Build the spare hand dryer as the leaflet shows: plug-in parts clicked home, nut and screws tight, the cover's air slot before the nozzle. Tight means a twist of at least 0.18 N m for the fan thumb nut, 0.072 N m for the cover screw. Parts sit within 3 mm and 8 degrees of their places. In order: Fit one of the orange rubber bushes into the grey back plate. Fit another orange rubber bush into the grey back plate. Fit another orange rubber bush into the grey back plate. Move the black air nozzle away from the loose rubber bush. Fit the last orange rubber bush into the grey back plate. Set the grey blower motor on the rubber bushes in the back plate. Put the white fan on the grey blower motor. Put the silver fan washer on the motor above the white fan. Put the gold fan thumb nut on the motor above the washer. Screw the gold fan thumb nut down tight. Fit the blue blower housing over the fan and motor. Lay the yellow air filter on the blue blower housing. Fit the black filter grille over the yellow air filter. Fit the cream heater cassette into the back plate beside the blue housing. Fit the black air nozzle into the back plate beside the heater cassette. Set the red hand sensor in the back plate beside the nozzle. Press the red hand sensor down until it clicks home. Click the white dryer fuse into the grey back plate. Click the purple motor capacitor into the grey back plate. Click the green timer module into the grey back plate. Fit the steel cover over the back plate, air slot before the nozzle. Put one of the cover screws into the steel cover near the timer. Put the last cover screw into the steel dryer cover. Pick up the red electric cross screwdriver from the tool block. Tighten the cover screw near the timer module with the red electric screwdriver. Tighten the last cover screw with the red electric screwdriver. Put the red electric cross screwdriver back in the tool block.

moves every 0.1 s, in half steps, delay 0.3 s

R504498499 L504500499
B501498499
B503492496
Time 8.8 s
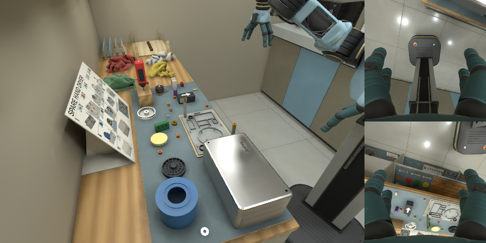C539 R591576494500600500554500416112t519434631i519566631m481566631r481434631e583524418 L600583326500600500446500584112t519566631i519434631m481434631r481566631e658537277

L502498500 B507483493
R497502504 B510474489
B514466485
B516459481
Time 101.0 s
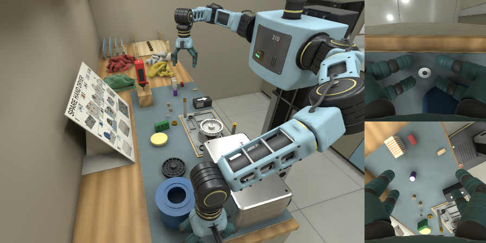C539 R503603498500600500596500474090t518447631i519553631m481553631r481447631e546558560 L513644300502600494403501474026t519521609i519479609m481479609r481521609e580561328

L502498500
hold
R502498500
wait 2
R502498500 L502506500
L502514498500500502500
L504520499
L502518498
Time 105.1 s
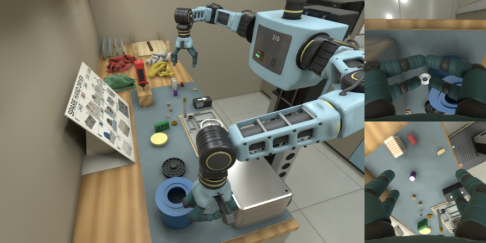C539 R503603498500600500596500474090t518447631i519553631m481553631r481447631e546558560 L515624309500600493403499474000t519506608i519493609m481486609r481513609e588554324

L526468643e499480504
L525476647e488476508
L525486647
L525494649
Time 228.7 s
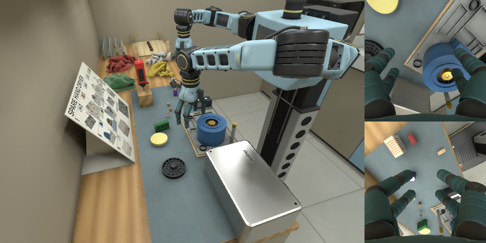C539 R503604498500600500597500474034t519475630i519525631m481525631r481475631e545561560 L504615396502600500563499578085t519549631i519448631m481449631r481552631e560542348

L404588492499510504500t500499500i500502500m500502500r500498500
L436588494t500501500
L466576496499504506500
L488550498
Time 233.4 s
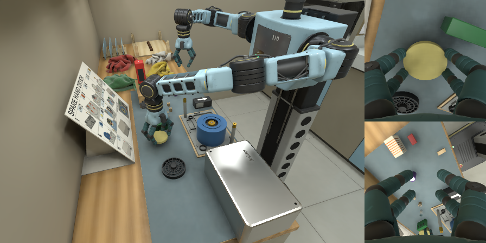C539 R503604498501600500597499474034t519475630i519525631m481525631r481475631e546561560 L475634395499600500571501571054t519535631i519465631m481464631r481536631e547560369

L633442506
L639456506500500498500
L643470506
L643482506
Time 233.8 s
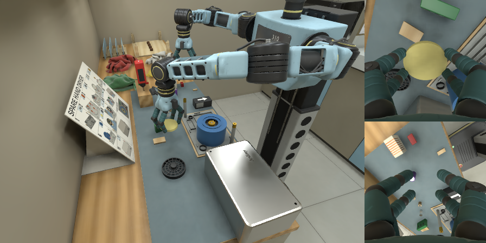C539 R503604498501600500597499474034t519475630i519525631m481525631r481475631e546561560 L488621396498600499571502571055t519535631i519464631m481464631r481536631e553549357

L641494506e561476444
L623508507502500498500e548486458
L593520505
L560524503
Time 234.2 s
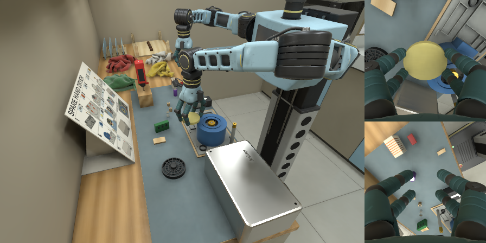C539 R503604498501600500597499474034t519475630i519525631m481525631r481475631e546561560 L510616397497600499571502571055t519535631i519464631m481464631r481536631e564541344

L530518502
hold
hold
L504500499500500498500
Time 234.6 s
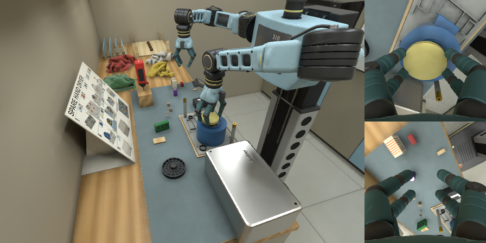C539 R503603498500600500597500474034t519475630i519525631m481525631r481475631e545561560 L526618397497600500571502571055t519535631i519464631m481464631r481536631e571540338

hold
hold
L502500498
L502502498500500498500
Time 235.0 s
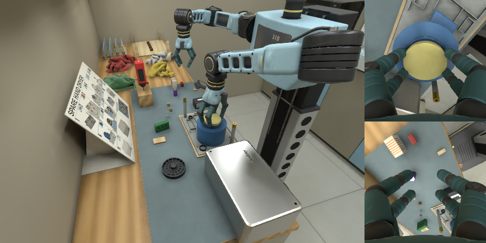C539 R503604498501600500597499474034t519475630i519525631m481525631r481475631e545561560 L528619398498600500571501571055t519535631i519464631m481464631r481536631e571540338

L502506498
L502508500
L502510500
L502510500
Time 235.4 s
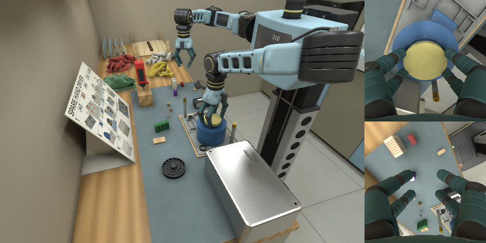C539 R503603498500600500597500474034t519475630i519525631m481525631r481475631e545561560 L528619397499600500571500571055t519535631i519464631m481464631r481536631e571540338

L502508498
hold
hold
hold
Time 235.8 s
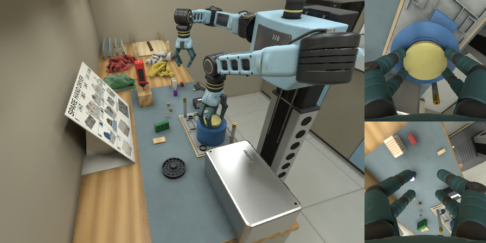C539 R503603498500600500597500474034t519475630i519525631m481525631r481475631e545561560 L528621398500600500571500571055t519535631i519464631m481464631r481536631e570541338

hold
hold
hold
L500500500
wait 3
Lt500497500i500505500m500506500r500494500
Lt500499500i500502500m500502500r500498500
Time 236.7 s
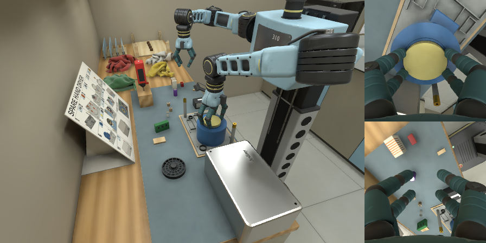C539 R503603498500600500597500474034t519475630i519525631m481525631r481475631e545561560 L527621398500600501571500571055t519535631i519464631m481464631r481536631e570541338

L502500498t500501500i500499500m500499500r500501500
Lt500503500i500497500m500497500r500503500
Lt500505500i500495500m500495500r500505500
Lt500506500i500494500m500494500r500506500
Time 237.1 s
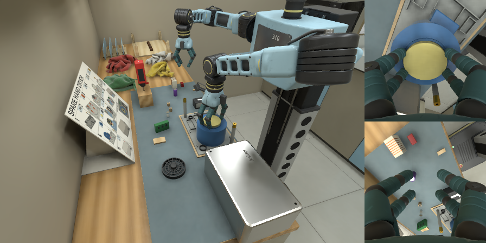C539 R503603498500600500597500474034t519475630i519525631m481525631r481475631e545561560 L527621398500600501571500571056t519536631i519464631m481463631r481537631e570541338

Li500496500m500496500r500506500
Lt500502500m500498500r500502500
hold
hold
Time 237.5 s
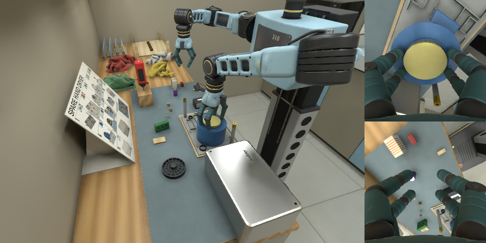C539 R503604498501600500597499474034t519475630i519525631m481525631r481475631e545561560 L527621397500600501571500571066t519541631i519459631m481459631r481541631e570541338

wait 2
L499474496
L490452486t500506500i500494500m500494500r500505500
L465444459t500511500i500488500m500489500r500511500
L438454429
L416476405i500493500e508508491
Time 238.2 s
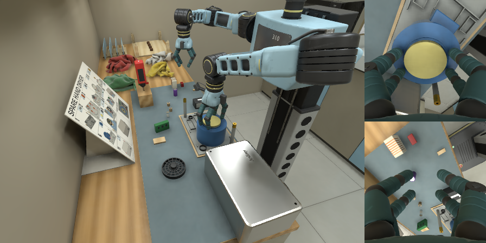C539 R503604498501600500597499474034t519475630i519525631m481525631r481475631e545561560 L527620397499600501571500571068t519543631i519458631m481458631r481543631e570541338

L404498393m500497500e496516497
L402520390i500499500e483524505
L402534392e474534509
L407550397e465542516
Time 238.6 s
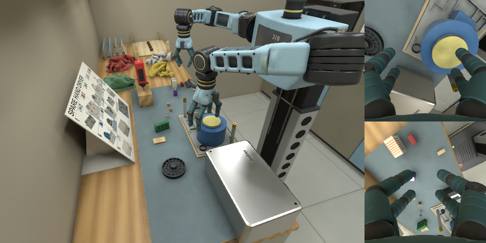C539 R503603498500600500597500474034t519475630i519525631m481525631r481475631e545561560 L517613387500600501571499571090t519553631i519447631m481448631r481553631e573540336

L412566402e459546523
L424586415
L438600429
L460598452
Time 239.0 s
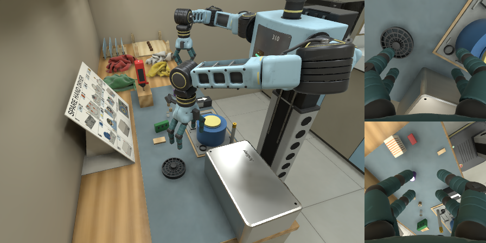C539 R503603498500600500597500474034t519475630i519525631m481525631r481475631e546561560 L501618370501600501571499571090t519553631i519447631m481447631r481553631e569545337

L479584472
L494554489
hold
hold
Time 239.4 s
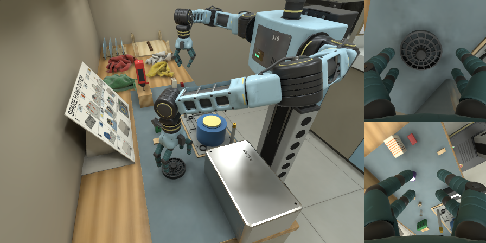C539 R503604498500600500597500474034t519475630i519525631m481525631r481475631e546561560 L490635359501600501571499571090t519553631i519447631m481447631r481553631e562556342

L502502500
hold
hold
L502508500
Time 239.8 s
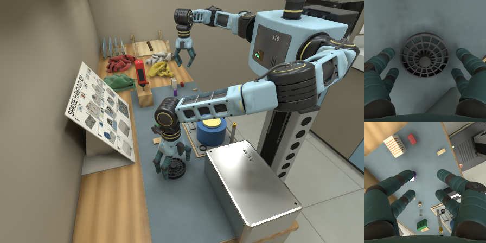C539 R503603498500600500597500474034t519475630i519525631m481525631r481475631e546561560 L490638358500600501571500571090t519553631i519447631m481447631r481553631e561558343

L502514500498500500500
L502520500
L502518498
L502512498
L502506498
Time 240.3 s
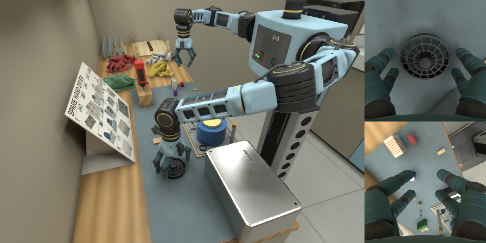C539 R503603498500600500597500474034t519475630i519525631m481525631r481475631e546561560 L490639358500600500571500571090t519553631i519447631m481447631r481553631e561558343

hold
Lt499494500i500506500m500506500r500494500
Li500510500m500510500r500489500
Lt500495500i500505500m500505500r500495500
